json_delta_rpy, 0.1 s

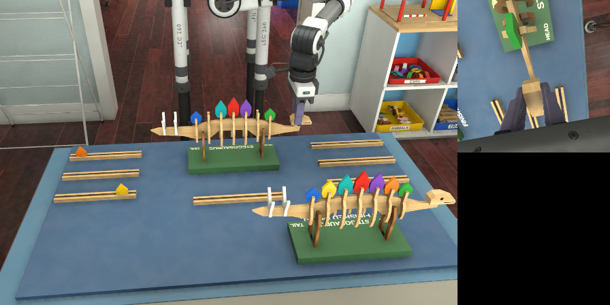R 618 175 155, 0 0 -100, -100 -1 0, 21. Base. Camera 1569 -99 739, -81 7 -59, 8 100 1

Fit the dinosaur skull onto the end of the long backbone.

{"arm": {"position": {"x": 0.0, "y": 0.0, "z": -1.2}, "grip": 0.00}}
